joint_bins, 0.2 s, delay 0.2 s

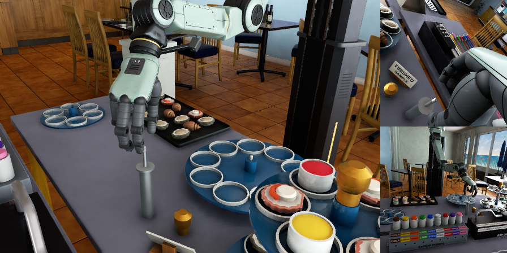R joints -31 36 64 16 -67 -27, 657 431 212, 0 0 -100, 55 83 0, 65, tips 20 14 148, 31 98 150, 8 98 150, -13 48 80. Torso joints 826. Base. Camera 741 1036 517, -27 -86 -43, -96 29 1

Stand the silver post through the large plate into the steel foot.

128 129 107 131 147 122 111 128 130 128 128 125 128 128 125 128 128 128 128 128 128 128 128
